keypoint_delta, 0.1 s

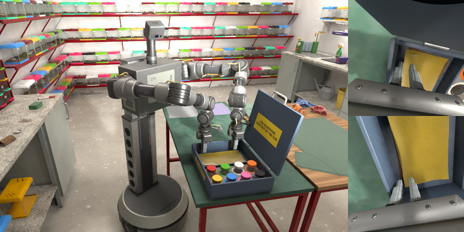R 169 737 1140, 0 100 0, 17 0 -98, 16. L 352 737 1172, 0 100 0, 17 0 -99, 16. Base. Camera 799, 0 42 91, 100 0 0

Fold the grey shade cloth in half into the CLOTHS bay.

R501472499499499500499499500 L500471499500500499500500499 B500500500
